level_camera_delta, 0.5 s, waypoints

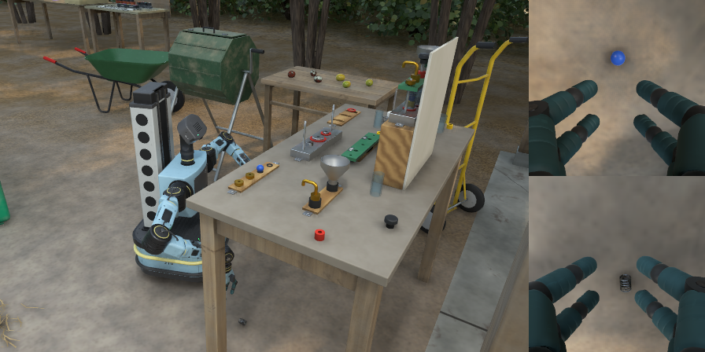R -140 1331 1442, 0 100 0, 58 0 82, 34, tips 18 -25 131, 19 25 131, -19 26 131, -19 -26 131. L -11 1343 2176, 0 100 0, -11 0 -99, 33, tips 19 25 131, 19 -25 131, -19 -25 131, -19 25 131. Base. Camera 1481, 1 46 89, 100 -3 0

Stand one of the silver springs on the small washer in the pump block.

R557590481500493500499t500500499i500501500m500500500r500500500 L500578499500500500500i500500500m500501500r500500500 B500500500
